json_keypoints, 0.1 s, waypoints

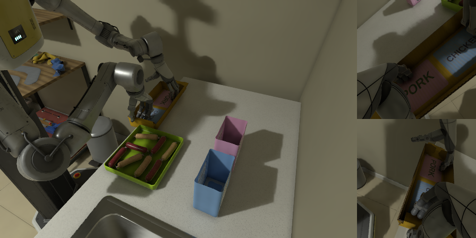R 448 -64 49, -31 -16 -94, 56 76 -32, 29, tips 15 30 134, 24 74 135, 7 76 135, -12 79 131. L 544 153 37, -31 19 -93, -81 46 37, 104, tips 6 29 125, 25 -130 124, 6 -130 124, -11 -131 120. Base. Camera 575 -757 607, 5 77 -64, 100 -8 -1
{"right": {"points": [485.1, -44.3, 161.5, 433.9, -82.4, 57.0, 461.1, -45.2, 41.4], "thumb": [15.2, 30.0, 133.6], "index": [24.4, 73.6, 134.9], "middle": [6.8, 76.0, 134.9], "ring": [-11.6, 78.6, 131.0]}, "left": {"points": [581.5, 129.8, 148.1, 494.0, 181.7, 59.4, 593.7, 124.4, 13.8], "thumb": [6.5, 28.7, 124.7], "index": [24.8, -129.6, 123.9], "middle": [6.5, -130.4, 123.8], "ring": [-11.0, -130.6, 119.7]}, "base": [0.0, 0.0, 0.000]}

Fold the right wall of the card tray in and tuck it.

{"right": {"points": [476.2, -42.3, 159.6, 437.0, -82.1, 51.1, 461.3, -47.5, 38.6], "thumb": [15.0, 33.2, 132.6], "index": [24.0, 72.5, 134.5], "middle": [6.5, 74.6, 134.4], "ring": [-11.6, 78.3, 131.4]}, "left": {"points": [582.5, 130.1, 132.8, 488.9, 184.6, 52.2, 584.9, 128.7, -2.1], "thumb": [6.4, 28.9, 124.6], "index": [25.1, -129.1, 123.9], "middle": [7.5, -123.3, 128.8], "ring": [-10.9, -130.6, 119.7]}, "base": [0.1, 0.0, 0.000]}
